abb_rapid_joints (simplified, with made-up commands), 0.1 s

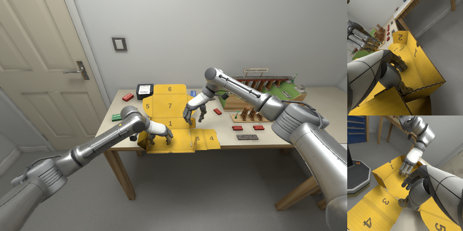R joints 65 37 -52 71 105 -83 -59, 683 -127 960, -12 -4 -99, -20 98 -1, 36, tips 14 24 134, 25 77 136, 6 77 135, -11 77 131. L joints 41 33 -45 101 66 -66 -30, 620 55 869, 11 -1 -99, -10 99 -2, 60, tips 12 -12 134, 25 -89 136, 6 -88 135, -11 -89 131. Torso joints 774. Base. Camera 140 -2 1480, 75 -2 -66, -2 -100 0
T_ROB_R: MoveAbsJ [65.3,37.0,-51.8,71.0,105.2,-83.2,-58.5], v10, fine, tool0;
T_ROB_R: g_MoveTo 36.2;
T_ROB_R: Set_thumb [14.2,24.3,134.1];
T_ROB_R: Set_index [25.0,76.8,135.9];
T_ROB_R: Set_middle [6.4,76.6,134.8];
T_ROB_R: Set_ring [-11.4,77.2,131.2];
T_ROB_L: MoveAbsJ [41.1,33.1,-45.5,101.0,66.0,-65.8,-30.2], v10, fine, tool0;
T_ROB_L: g_MoveTo 60.0;
T_ROB_L: Set_thumb [12.3,-12.5,134.4];
T_ROB_L: Set_index [24.7,-89.2,135.6];
T_ROB_L: Set_middle [6.2,-88.2,135.0];
T_ROB_L: Set_ring [-11.3,-89.5,131.2];
Set_torso [773.8];
Set_base [0.0,0.0,0.0];

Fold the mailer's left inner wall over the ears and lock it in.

T_ROB_R: MoveAbsJ [68.1,34.6,-53.4,67.7,103.6,-85.3,-58.7], v150, fine, tool0;
T_ROB_R: g_MoveTo 36.4;
T_ROB_R: Set_thumb [14.4,24.5,134.1];
T_ROB_R: Set_index [25.7,76.9,135.7];
T_ROB_R: Set_middle [6.3,76.7,134.9];
T_ROB_R: Set_ring [-11.4,76.6,131.0];
T_ROB_L: MoveAbsJ [40.9,33.0,-46.0,100.8,65.8,-65.8,-30.4], v60, fine, tool0;
T_ROB_L: g_MoveTo 58.6;
T_ROB_L: Set_thumb [12.3,-14.0,134.0];
T_ROB_L: Set_index [26.4,-88.3,135.9];
T_ROB_L: Set_middle [6.2,-88.6,134.9];
Set_base [0.2,0.0,0.0];
